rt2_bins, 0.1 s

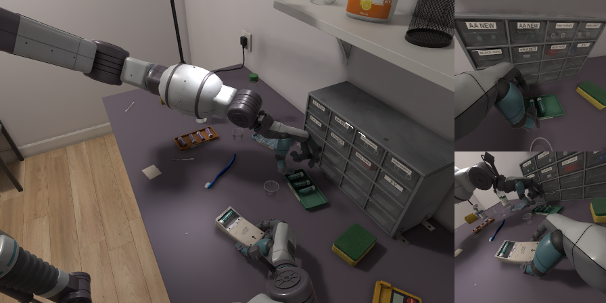R 591 -73 17, -39 68 -62, 87 50 0, 37, tips 23 19 153, 22 96 155, 9 56 78. L 804 68 57, 7 -54 -84, -99 -12 -1, 30, tips 24 -23 135, 24 -94 137, 9 -54 93. Camera 412 -498 703, 21 73 -65, 95 -31 -3

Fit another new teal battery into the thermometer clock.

0 128 128 128 128 128 128 208 128 128 128 128 128 128 128 128 128 129 121 124 128 128 125 190 128 128 128 128 128 128 128 128 128
